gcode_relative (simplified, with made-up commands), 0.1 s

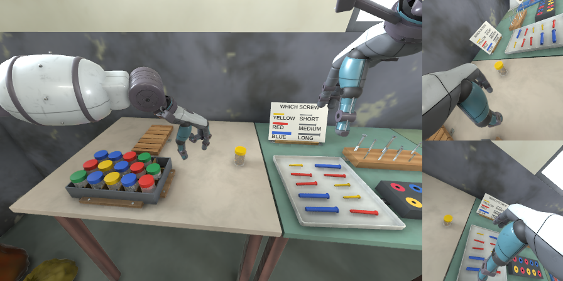R 669 -116 306, 0 0 -100, 100 0 0, 119, tips 21 -14 152, 30 130 154, 6 130 155. L 682 231 112, -2 0 -100, -86 52 1, 40, tips 22 -17 153, 22 -98 155, 9 -55 93. Camera 260 29 455, 79 27 -55, 32 -95 0

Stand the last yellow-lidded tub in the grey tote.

T1 G91 G1 X0.0 Y-0.1 Z0.0
T2 G91 G1 X13.7 Y-18.0 Z-1.3 A0.0 B0.0 C0.0 S39.6
